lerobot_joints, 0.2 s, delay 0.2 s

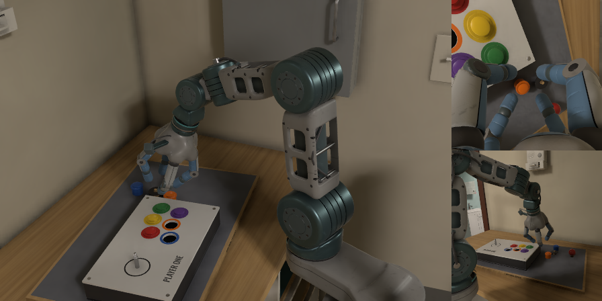R joints 25 1 0 117 -15 41 51, 596 -183 114, 40 2 -92, 39 -91 15, 46, tips 0 -32 158, 32 0 158, 0 33 157, -33 0 158. Torso joints 534. Base. Camera 77 755 821, 30 -80 -51, -94 -33 -4
{"j1.pos": 25.3, "j2.pos": 0.7, "j3.pos": -0.4, "j4.pos": 117.1, "j5.pos": -14.6, "j6.pos": 41.4, "j7.pos": 51.1, "grip.pos": 29, "thumb_x.pos": 0.0, "thumb_y.pos": -32.2, "thumb_z.pos": 157.6, "index_x.pos": 32.2, "index_y.pos": 0.0, "index_z.pos": 157.5, "middle_x.pos": 0.0, "middle_y.pos": 32.8, "middle_z.pos": 157.3, "ring_x.pos": -33.0, "ring_y.pos": 0.0, "ring_z.pos": 157.8, "t1.pos": 534.5, "forward.pos": 0.0, "left.pos": 0.0, "turn_left.pos": 0.0}

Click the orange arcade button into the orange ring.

{"j1.pos": 30.6, "j2.pos": -0.6, "j3.pos": 5.7, "j4.pos": 113.7, "j5.pos": -18.9, "j6.pos": 40.3, "j7.pos": 32.6, "grip.pos": 29, "thumb_x.pos": 0.0, "thumb_y.pos": -32.4, "thumb_z.pos": 157.6, "index_x.pos": 32.3, "index_y.pos": 0.0, "index_z.pos": 157.5, "middle_x.pos": 0.0, "middle_y.pos": 33.0, "middle_z.pos": 157.1, "ring_x.pos": -33.3, "ring_y.pos": 0.0, "ring_z.pos": 157.7, "t1.pos": 534.5, "forward.pos": 0.0, "left.pos": 0.0, "turn_left.pos": 0.0}
